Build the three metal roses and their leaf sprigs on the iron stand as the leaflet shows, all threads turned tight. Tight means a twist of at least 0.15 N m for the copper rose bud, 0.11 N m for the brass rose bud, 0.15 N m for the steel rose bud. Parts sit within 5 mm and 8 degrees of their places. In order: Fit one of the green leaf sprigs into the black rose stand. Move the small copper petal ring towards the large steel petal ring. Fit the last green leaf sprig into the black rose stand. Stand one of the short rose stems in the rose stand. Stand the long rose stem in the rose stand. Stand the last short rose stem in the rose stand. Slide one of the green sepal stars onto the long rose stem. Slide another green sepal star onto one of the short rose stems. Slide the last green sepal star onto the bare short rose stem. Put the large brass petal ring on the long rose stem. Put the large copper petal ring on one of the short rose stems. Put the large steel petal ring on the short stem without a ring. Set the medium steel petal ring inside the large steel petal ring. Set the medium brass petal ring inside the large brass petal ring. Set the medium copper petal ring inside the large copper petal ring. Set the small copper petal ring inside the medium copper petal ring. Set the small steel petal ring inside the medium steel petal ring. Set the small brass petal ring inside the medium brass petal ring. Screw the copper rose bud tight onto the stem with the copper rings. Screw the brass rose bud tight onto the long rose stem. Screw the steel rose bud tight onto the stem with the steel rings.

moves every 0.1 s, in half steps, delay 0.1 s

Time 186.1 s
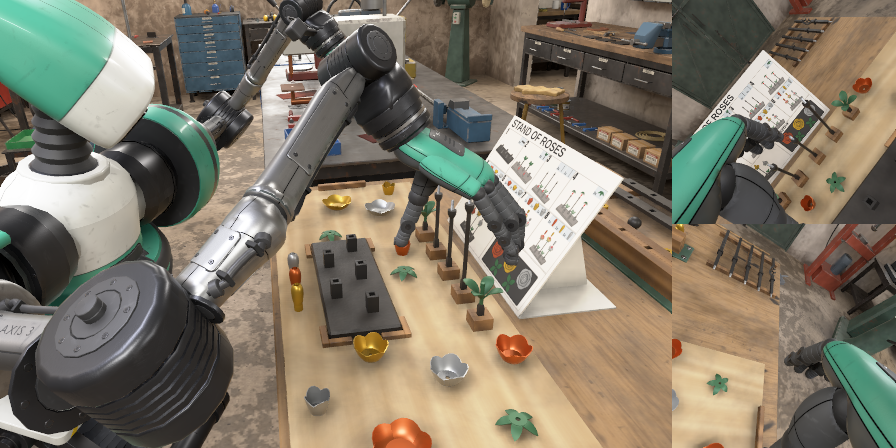C526 R530572381500600500598500478096t515488623i521606624m504606625r487607622l472604602e465557318 L509564484501600500403501523096t515512623i521394624m504394625r487393622l472396602e437573530

hold
B499502502
B497508508
L499500502 B494516515
B492524522
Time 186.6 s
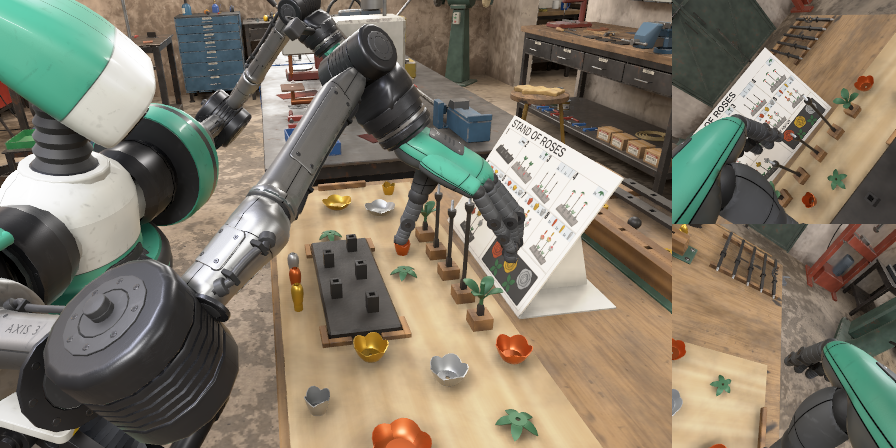C526 R530572386500600501598500480096t515488623i521606624m504606625r487607622l472604602e467557323 L507564488501600500402501521096t515512623i521394624m504394625r487393622l472396602e434573534

B489531529
B486537536
B484542540
B483545543
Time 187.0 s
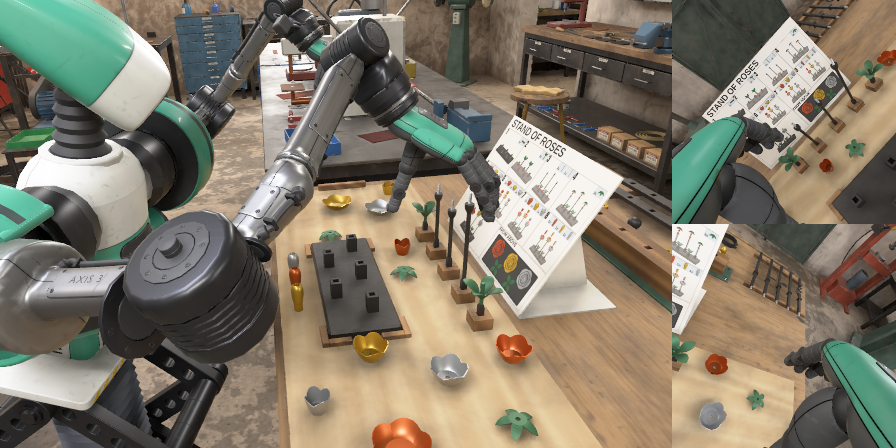C526 R529572415500600500599500489096t515488623i521606624m504606625r487607622l472604602e472557345 L496564515501600500401501511096t515512623i521394624m504394625r487393622l472396602e419573552

B482546544
B482546545
B482545543
B484543540
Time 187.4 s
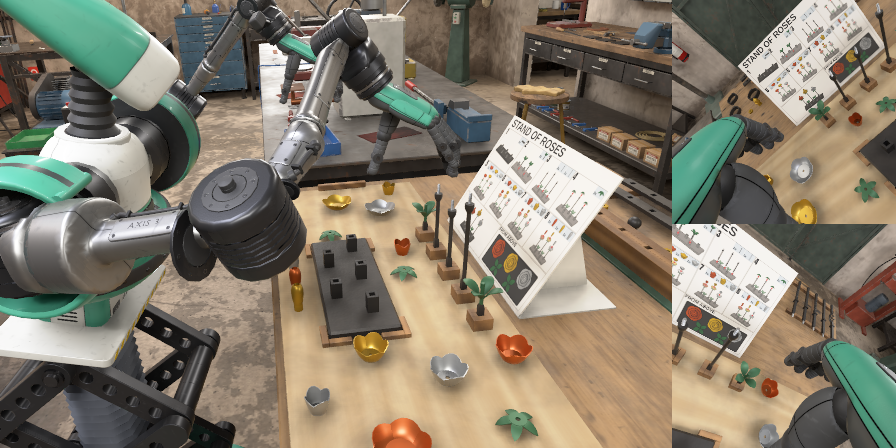C526 R524572452500600500600500502096t515488623i521606624m504606625r487607622l472604602e476557375 L478564547501600500400501499096t515512623i521394624m504394625r487393622l472396602e397573574

B486538536
B488532531
B490525524
B494517516
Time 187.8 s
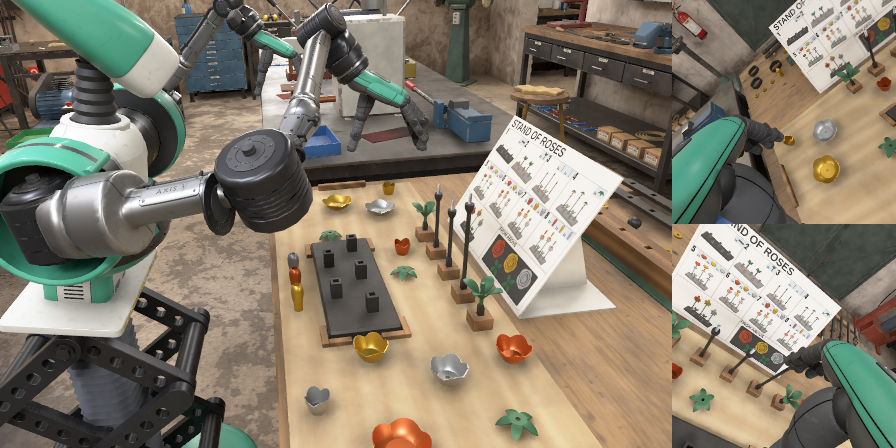C526 R517572478500600500599500511096t515488623i521606624m504606625r487607622l472604602e476557397 L463564568501600499401501490096t515512623i521394624m504394625r487393622l472396602e380573587

B497508508
hold
R503500492
hold
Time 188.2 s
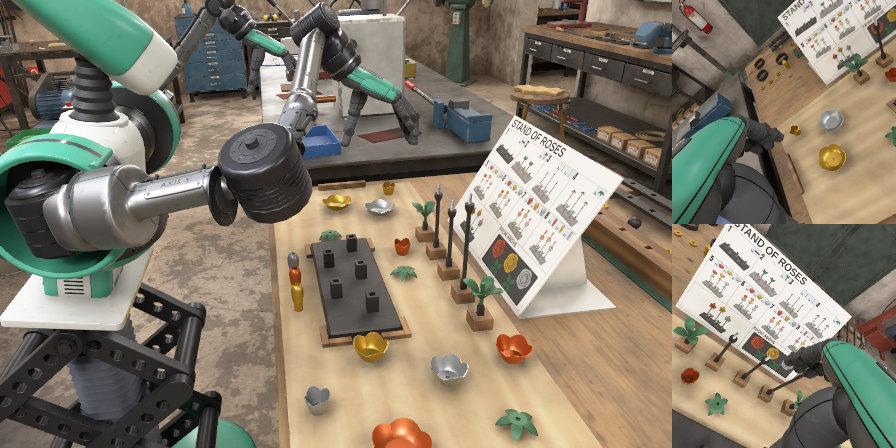C526 R516572481500600500599500512096t515488623i521606624m504606625r487607622l472604602e476557400 L461564570501600500401501488096t515512623i521394624m504394625r487393622l472396602e377573589

hold
hold
hold
hold
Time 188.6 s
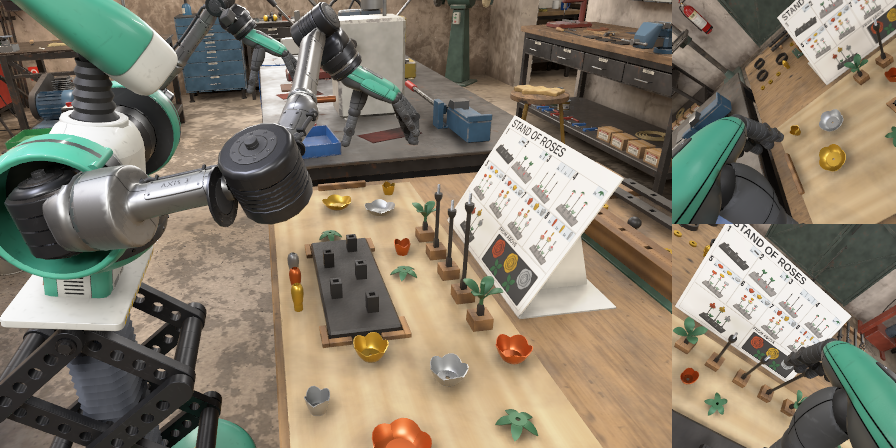C526 R515571482500600500599500512096t515488623i521606624m504606625r487607622l472604602e476557400 L460564571501600500401501488096t515512623i521394624m504394625r487393622l472396602e377573589

hold
R500508500e498492493 L500510500499500502500e514518498
R502520501e495486486 L504534501499500507500e530542503
R502526501e497488488 L504536501499500504500e539558502
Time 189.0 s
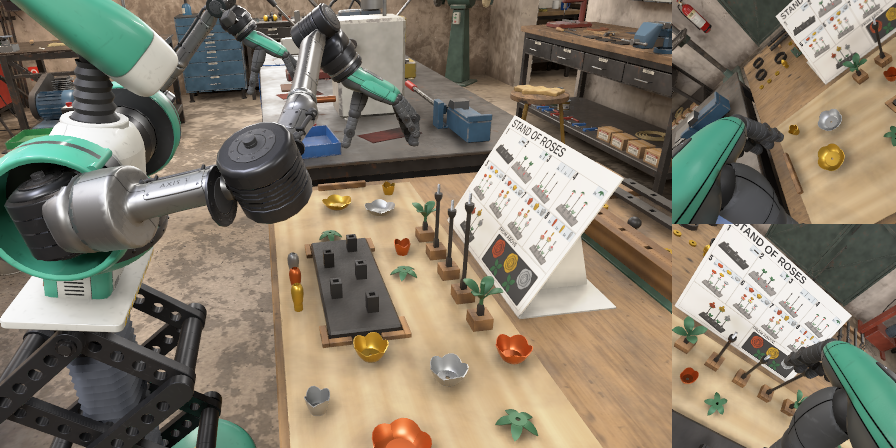C526 R516574481500600500599500513096t515488623i521606624m504606625r487607622l472604602e476555398 L461567570499600499401499488096t515512623i521394624m504394625r487393622l472396602e380576590

R501516498e497490490 L501510498500500497500e549558503
R498500499e495486494 L497488498501500493500e540536501
Le526516500
R496496499
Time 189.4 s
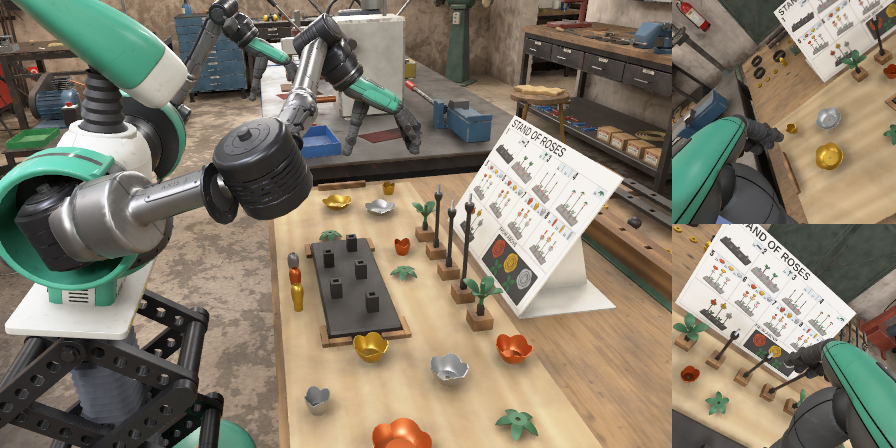C526 R516576481500600500599500513096t515488623i521606624m504606625r487607622l472604602e475553397 L461568570501600500401501488096t515512623i521394624m504394625r487393622l472396602e387585590

hold
hold
E493501
E471502
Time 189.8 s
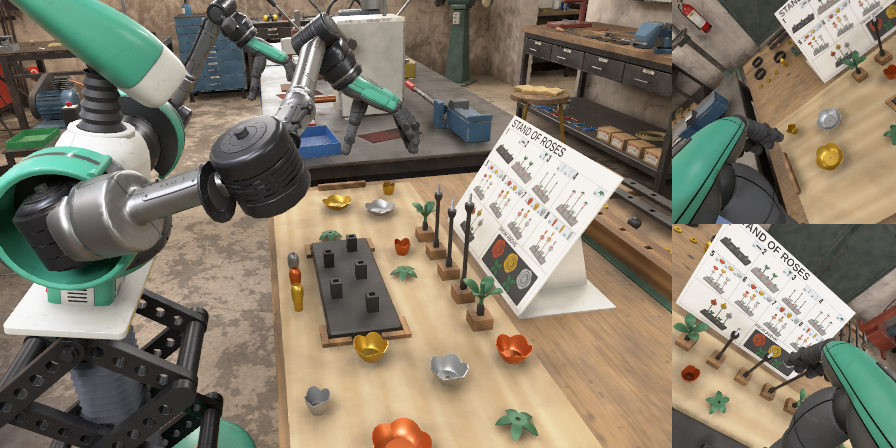C526 R516576481500600500599500512096t515488623i521606624m504606625r487607622l472604602e475553397 L461568570501600500401501488096t515512623i521394624m504394625r487393622l472396602e387585590

L498498499 E438504
E409506
E394508
E402507
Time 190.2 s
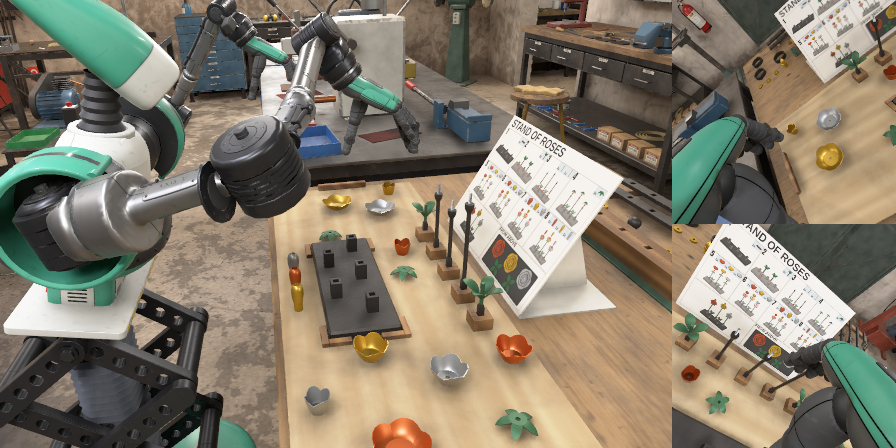C526 R516575481500600500599500512096t515488623i521606624m504606625r487607622l472604602e475553397 L461568570501600500401501488096t515512623i521394624m504394625r487393622l472396602e387585590

E430505
hold
hold
hold
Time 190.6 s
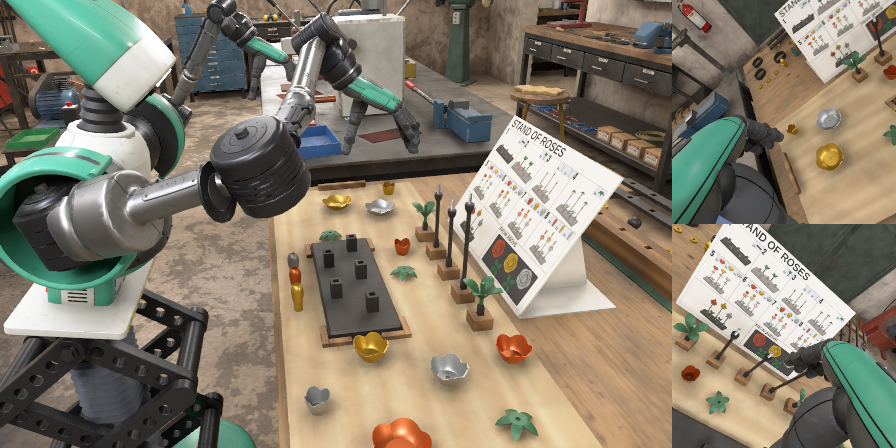C526 R516575481500600500599500512096t515488623i521606624m504606625r487607622l472604602e475553397 L461568570501600500401501488096t515512623i521394624m504394625r487393622l472396602e387585590

hold
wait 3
Rm500497500
Ri498500500m500480498r500487501l500497502
Ri496500500m500453483r500460494l502476507
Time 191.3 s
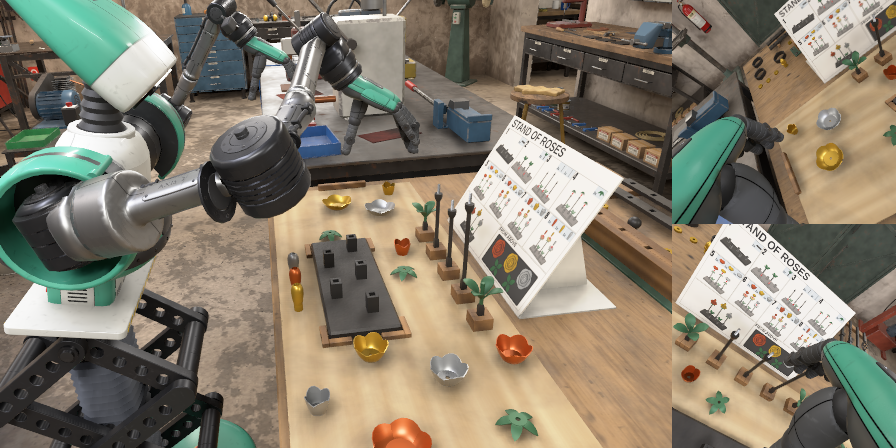C526 R516575481500600500599500512096t515488623i521606624m504599625r488603622l472604603e475553397 L461568570501600500401501488096t515512623i521394624m504394625r487393622l472396602e387585590

Ri495500500m502446459r502440468l506444494
Rm503464455r503452451l507441464
Ri498500500m502487470r502479456l504466454
Rr501496477l501494469
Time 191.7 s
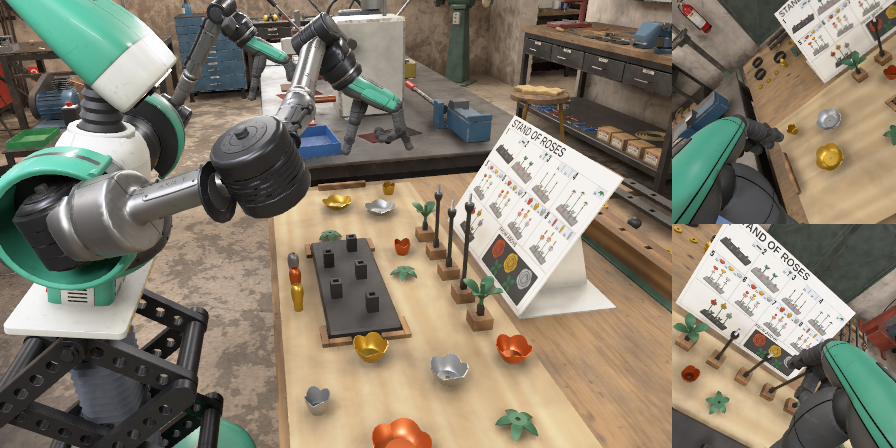C526 R516575481500600500599500512072t515488623i516604624m506544578r490540575l479538573e475553397 L461568570501600500401501488096t515512623i521394624m504394625r487393622l472396602e387585590

Rm500499496l500501488
Rm500500499
Rr500500499
R496502502504500502500l500500498
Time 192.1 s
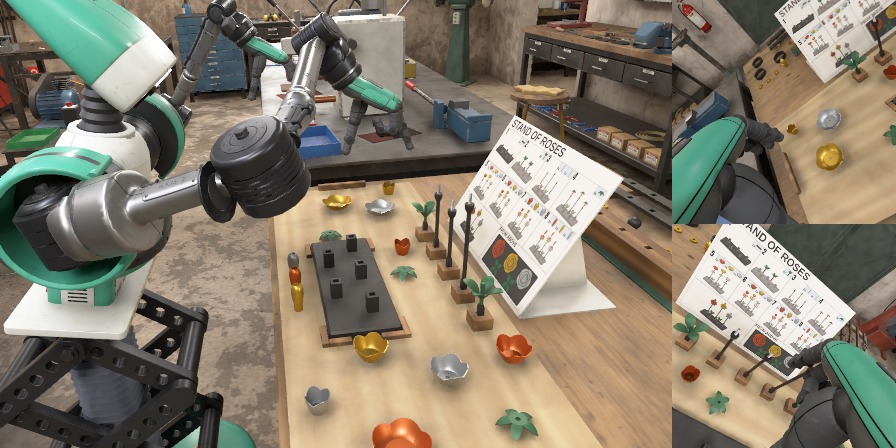C526 R516575481500600500599500512072t515488623i515606624m506544575r490540567l479539561e475553397 L461568570501600500401501488096t515512623i521394624m504394625r487393622l472396602e387585590

R491506507507500507500e499498494
R485510512513500511500e499498494
R478512516516500516500e499500492
R472514519520502520500e499502490
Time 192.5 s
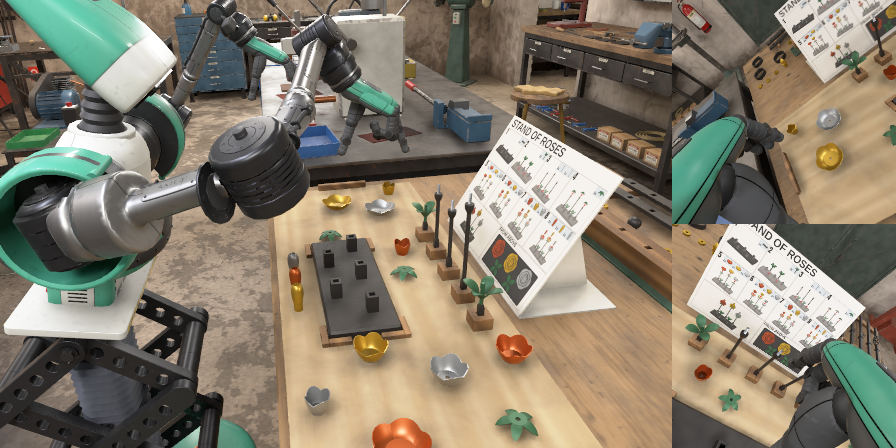C526 R512577484493599508599506513072t515488623i515606624m506544575r490540567l478539559e475553396 L461568570501600500401501488096t515512623i521394624m504394625r487393622l472396602e387585590

R463516524525504525500e498500486
R457514527531506532500e498502484
R450510531534508538500e496502479
R444506532537510544500e496502479
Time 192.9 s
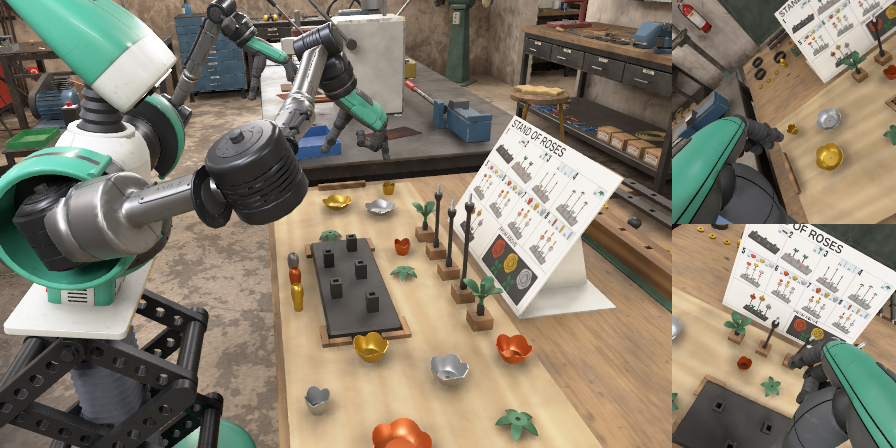C526 R503580490472592528596525512072t515488623i515606624m506544575r490540566l478539559e475553392 L461568570501600500401501488096t515512623i521394624m504394625r487393622l472396602e387585590

R438498533539514551500e495502475
R434490533540518557500e495506473
R432478533543522563500e493504471
R436466531542526571500e491504469
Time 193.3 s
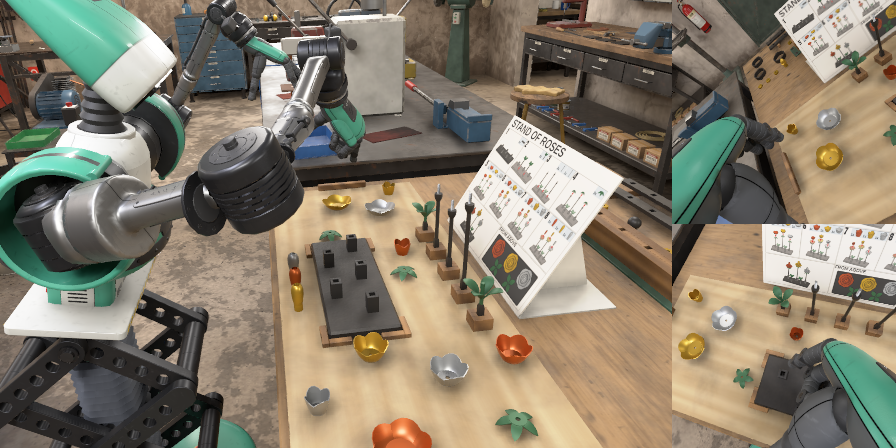C526 R488578498446564556581558512072t515488623i515606624m506544575r490540566l478539559e473554387 L461568570501600500401501488096t515512623i521394624m504394625r487393622l472396602e387585590

R441452528542532579500e491506469
R451442523540536589500e490506467
R466434518540538595500e488506464
R485422512537542601500e488506466
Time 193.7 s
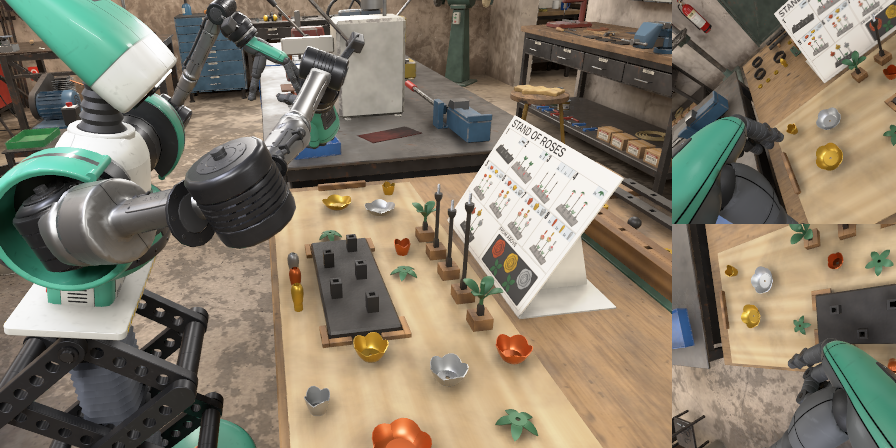C526 R478564504442509581538591518072t515488623i515606624m506544575r490540566l478539559e471555380 L461568570501600500401501488096t515512623i521394624m504394625r487393622l472396602e387585590

R506420505534544608500e488510466
R530418497534548614500e486512464
R562418487535550617500e486512466
R591424476537554621500e484512464
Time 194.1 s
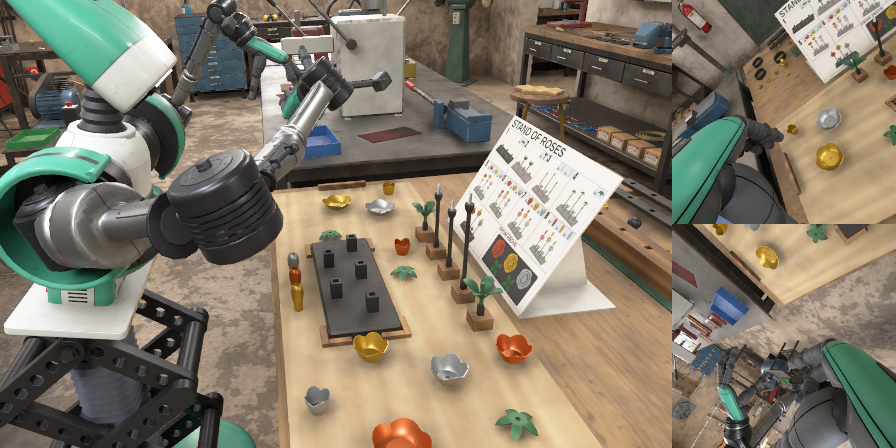C526 R485546505487458590472588538072t515488623i515606624m506544575r490540566l478539559e468556373 L461568570501600500401501488096t515512623i521394624m504394625r487393622l472396602e387585590

R621432459539558625500e484514466
R646448440542562627500e483512468
R660470419544566626500
R662498401545566622500
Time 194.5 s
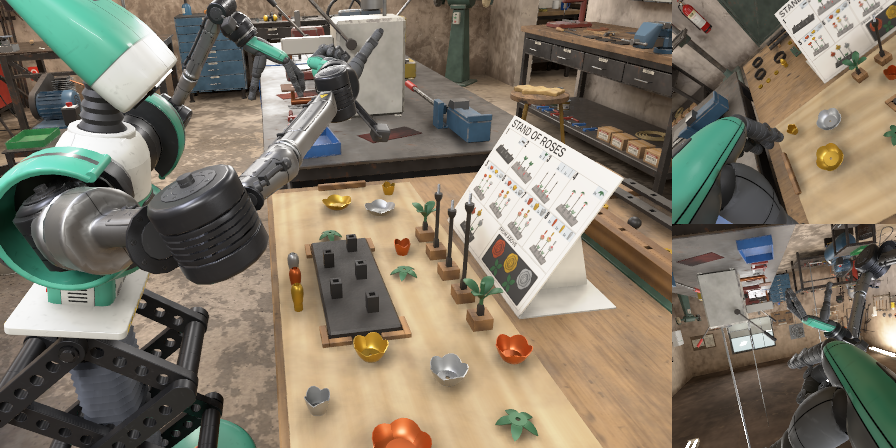C526 R516535493565460565441529576072t515488623i515606624m506544575r490540566l478539559e465558367 L461568570501600500401501488096t515512623i521394624m504394625r487393622l472396602e387585590

R649522388546566616500
R630544380544564610500e488518479
R604562379541562603500e490520481
R575578384537558599500
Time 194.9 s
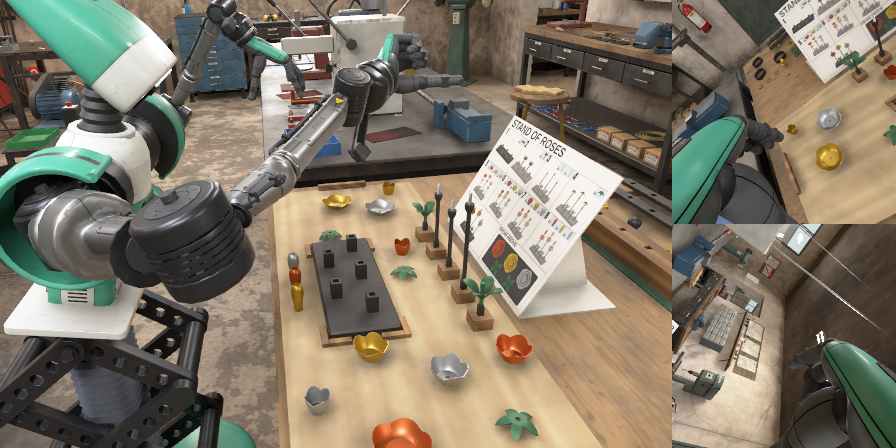C526 R545545468596515522483469594072t515488623i515606624m506544575r490540566l478539559e462560362 L461568570501600500401501488096t515512623i521394624m504394625r487393622l472396602e387585590

R548586391536556595500
R525586398532552590500
R504586410529548584500
R484580422524544577500
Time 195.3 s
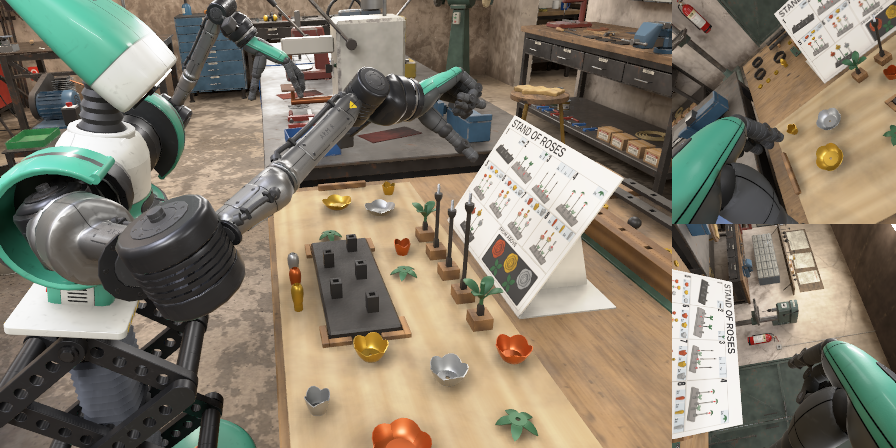C526 R551565446572570500542457580072t515488623i515606624m506544575r490540566l478539559e460562359 L461568570501600500401501488096t515512623i521394624m504394625r487393622l472396602e387585590

R471572434520540571500
R464560444517534564500
R461552453514530558500
R460542463512526552500
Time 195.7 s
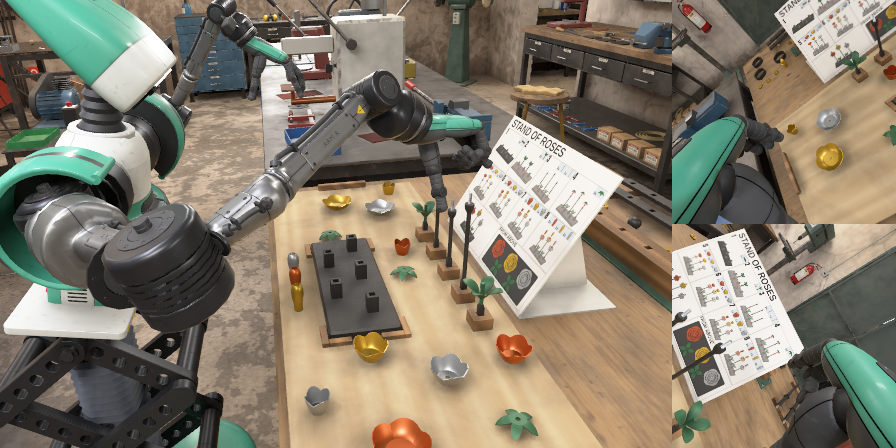C526 R543579434532595497576476560072t515488623i515606624m506544575r490540566l478539559e458563357 L461568570501600500401501488096t515512623i521394624m504394625r487393622l472396602e387585590

R461532470509522543500
R464524476506518535500
R470516481505514529500
R477510487504510521500
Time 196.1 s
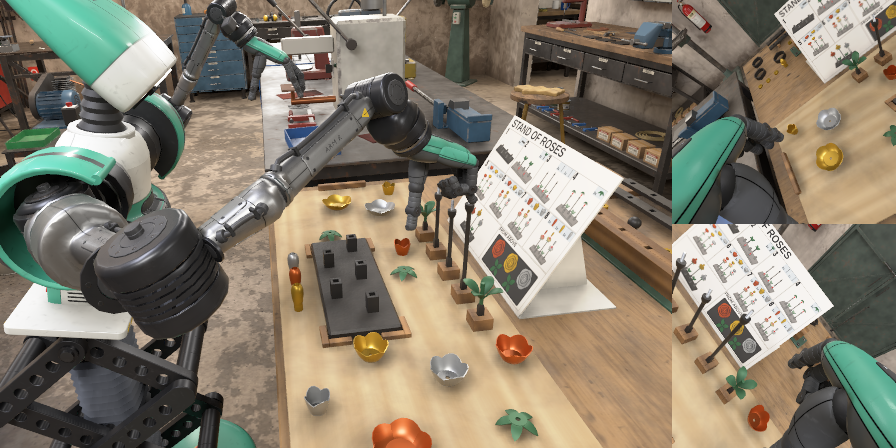C526 R534585429506600500587495548072t515488623i515606624m506544575r490540566l478539559e456564355 L461568570501600500401501488096t515512623i521394624m504394625r487393622l472396602e387585590

R487506492501504512500
R494502497499502506500
hold
hold
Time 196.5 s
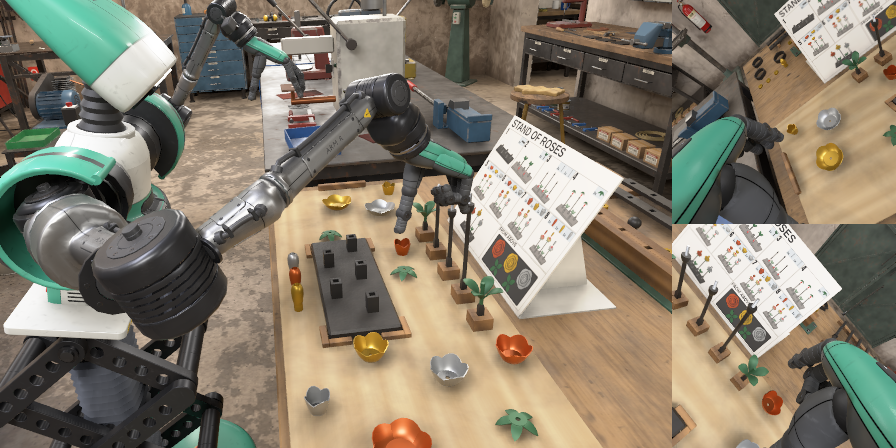C526 R532586428500600500589500546072t515488623i515606624m506544575r490540566l478539559e456563355 L461568570501600500401501488096t515512623i521394624m504394625r487393622l472396602e387585590

R500500500
hold
Lm500503500
Li498500500m500520498r500513502l500503502
Li496500500m500547483r501546492l502524507
Li495500500m502554459r502560468l506556494
